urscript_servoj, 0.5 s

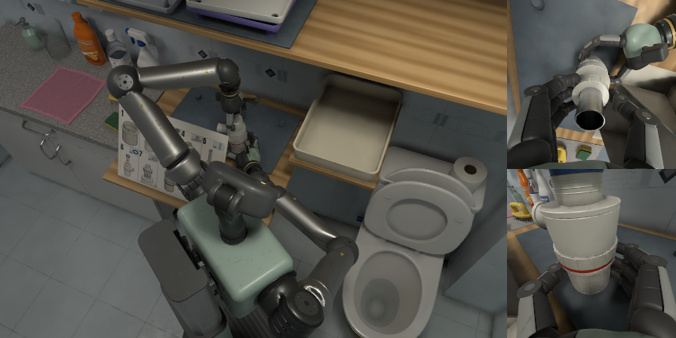R joints 56 -13 -94 94 2 -36 147, 332 446 47, 25 94 -22, 97 -26 2, 61, tips 0 -44 145, 23 37 146, 0 34 146, -23 34 146. L joints 19 134 -7 128 -72 39 167, 327 452 169, 3 1 -100, -74 -67 -3, 48, tips 0 32 145, 23 -25 146, 0 -33 147, -23 -26 146. Torso joints 593. Base. Camera -128 -430 1339, 28 48 -83, 83 -56 -4
servoj([0.9705, -0.2212, -1.6493, 1.6335, 0.0415, -0.6200, 2.5629]) # right
rq_move(132) # right
set_thumb([0.000, -0.044, 0.145]) # right
set_index([0.023, 0.037, 0.146]) # right
set_middle([0.000, 0.034, 0.146]) # right
set_ring([-0.023, 0.034, 0.146]) # right
servoj([0.3362, 2.3311, -0.1295, 2.2371, -1.2586, 0.6876, 2.9146]) # left
rq_move(158) # left
set_thumb([0.000, 0.032, 0.145]) # left
set_index([0.023, -0.025, 0.146]) # left
set_middle([0.000, -0.033, 0.147]) # left
set_ring([-0.023, -0.026, 0.146]) # left
set_torso([0.593])
set_base([0.000, 0.000, 0.0000])

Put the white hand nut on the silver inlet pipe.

servoj([0.9705, -0.2210, -1.6505, 1.6336, 0.0443, -0.6195, 2.5610]) # right
rq_move(163) # right
set_thumb([0.000, -0.015, 0.140]) # right
set_index([0.023, 0.019, 0.143]) # right
set_middle([0.000, 0.019, 0.143]) # right
set_ring([-0.023, 0.019, 0.143]) # right
servoj([0.3347, 2.3176, -0.1378, 2.2485, -1.2523, 0.6682, 2.9257]) # left
rq_move(188) # left
set_thumb([0.000, 0.023, 0.143]) # left
set_index([0.023, -0.023, 0.145]) # left
set_middle([0.000, -0.022, 0.145]) # left
set_ring([-0.023, -0.025, 0.146]) # left
set_base([0.000, 0.000, -0.0002])
